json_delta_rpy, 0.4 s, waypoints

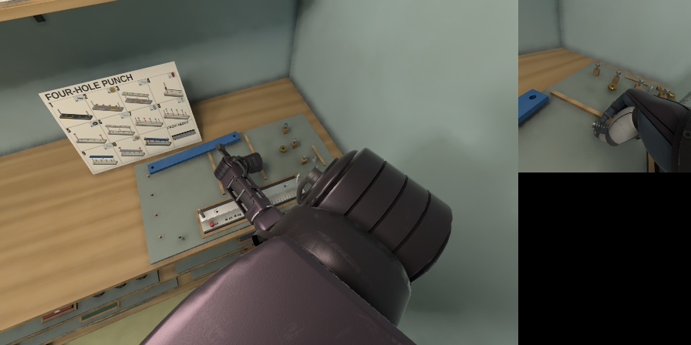R 421 -363 50, 42 -18 -89, -40 -92 0, 2, tips 13 29 104, 13 49 104, 5 38 53, -8 35 47, -18 35 43. Base. Head -48 60. Camera 94 -51 761, 33 -37 -87, -75 -67 0

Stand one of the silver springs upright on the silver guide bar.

{"arm": {"position": {"x": 18.8, "y": 3.7, "z": 6.9}, "rotation": {"roll": 3.8, "pitch": 8.6, "yaw": 16.4}, "grip": 0.00, "thumb": {"thumb_x": 1.0, "thumb_y": 10.0, "thumb_z": -3.3}, "index": {"index_x": 1.3, "index_y": -10.3, "index_z": -3.7}, "middle": {"middle_x": 0.0, "middle_y": 0.0, "middle_z": -0.1}, "ring": {"ring_x": -0.1, "ring_y": 0.1, "ring_z": -0.3}, "little": {"little_x": 0.5, "little_y": -0.7, "little_z": 0.5}}, "head": {"pan": 0.1, "tilt": -0.1}}
